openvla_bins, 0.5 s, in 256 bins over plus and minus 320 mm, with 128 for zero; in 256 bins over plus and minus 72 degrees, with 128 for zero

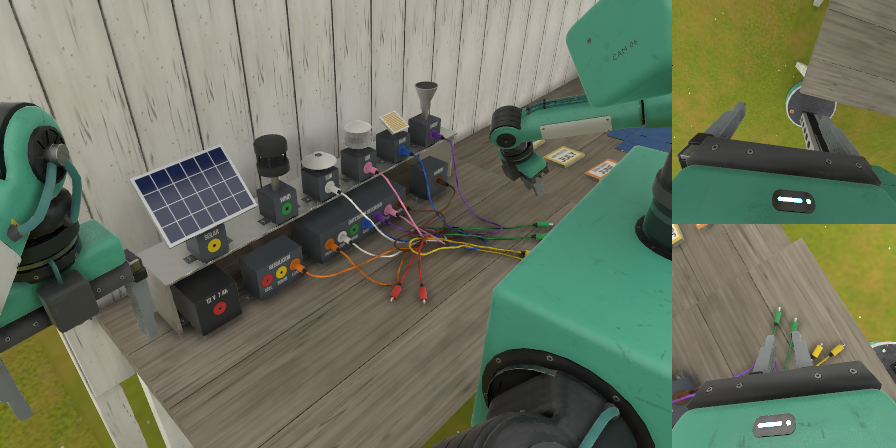R 477 -88 1252, 52 58 63, 37 51 -78, 24. L -226 125 473, 4 82 57, 68 -44 58, 110. Base. Camera 814, -5 -82 -57

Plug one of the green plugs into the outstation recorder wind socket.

141 153 143 129 151 145 57 128 128 128 128 128 128 255 128 128 128
